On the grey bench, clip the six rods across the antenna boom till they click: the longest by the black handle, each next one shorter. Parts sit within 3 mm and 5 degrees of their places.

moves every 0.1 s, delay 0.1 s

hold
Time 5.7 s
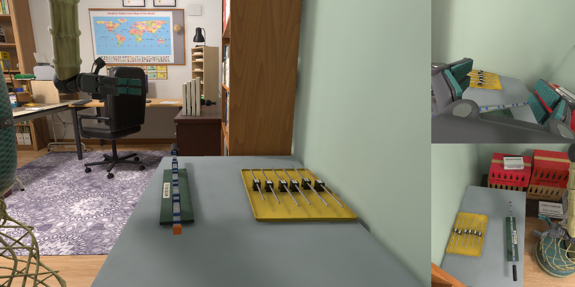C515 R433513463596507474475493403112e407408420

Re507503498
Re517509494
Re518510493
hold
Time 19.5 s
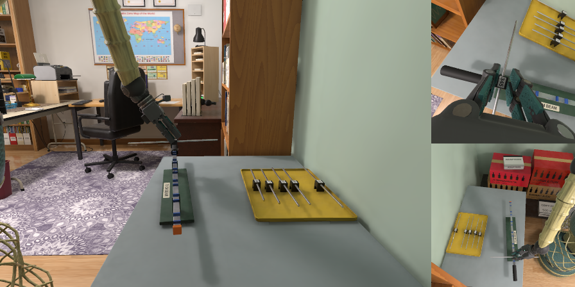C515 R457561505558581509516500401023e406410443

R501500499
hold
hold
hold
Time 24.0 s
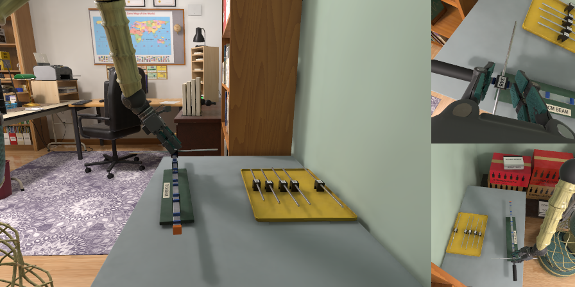C515 R457571505558581510516500401044e415417445

R500492501
R503485499500499500500
R511481495500496500500
R525481490500492500500
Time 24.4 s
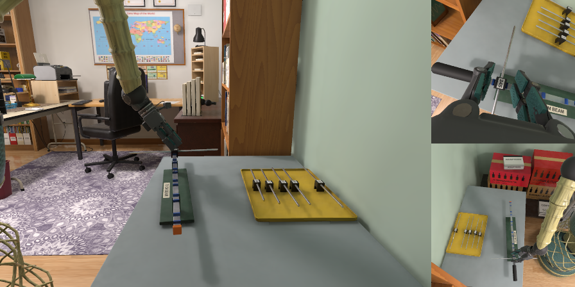C515 R458566505558581511518500402044e414415443

R539486485500487500500
R551492480500483500500e529498459
R556498477500481500500e536505454
R557503477500481499500e542512450
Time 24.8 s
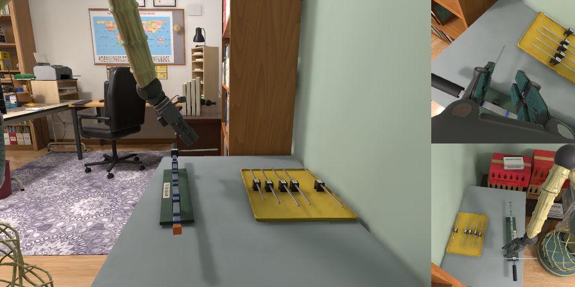C515 R476561498554581522538500407044e422412429

R557506477501481499486e542517450
R558507476500480500500e540520450
R557507476500480500500e536522454
R558507476500480500500
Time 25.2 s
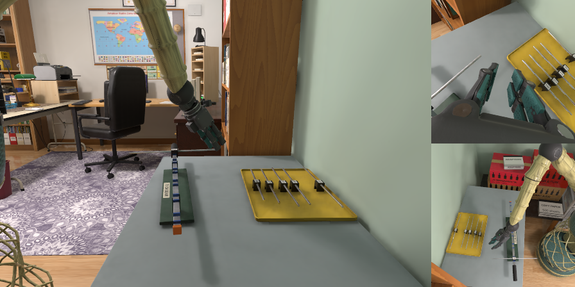C515 R501563489546581537563500423030e439418408

R557507477500480500500
R556507477501481499500
R556507477501481499500
R557507476500481500500
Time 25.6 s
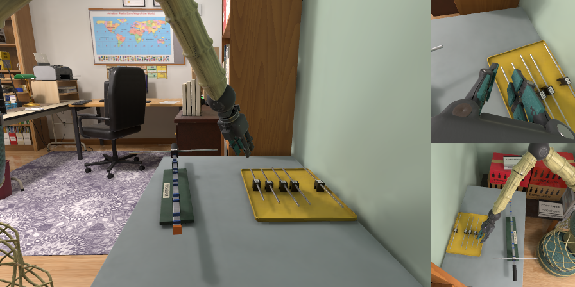C515 R526566479533580549583500444030e451428394

R557507477500480500500
R556507478500481499500e526542482
R557507476501481499500e526547485
R556507476501481500500e525552492
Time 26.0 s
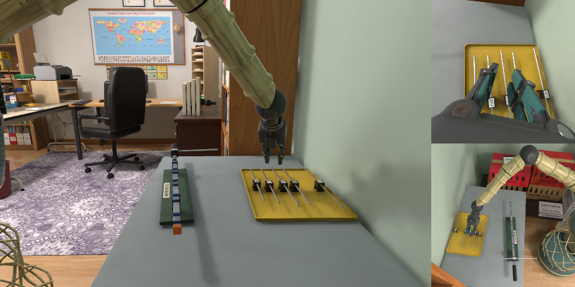C515 R551569469517581557596500472030e462444387

R554507478500482499500
R548508481500485499500
R542508483500488499500
R534511486501492499500
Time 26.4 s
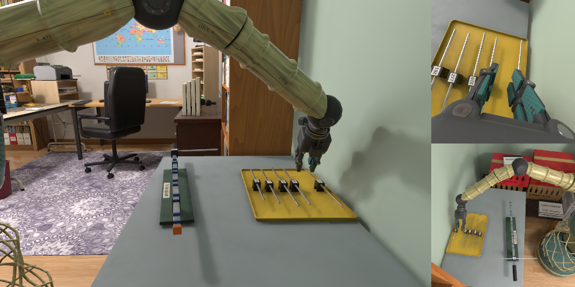C515 R573573460501581559600500497030e472468386

R526513490501496499500
R517511495
R509505499
R503501501
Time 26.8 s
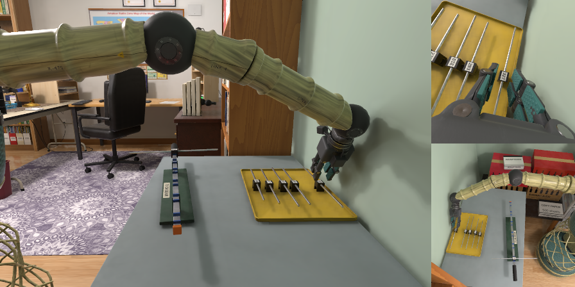C515 R584578455498580560600500504030e476489390

hold
hold
hold
hold
R500500501
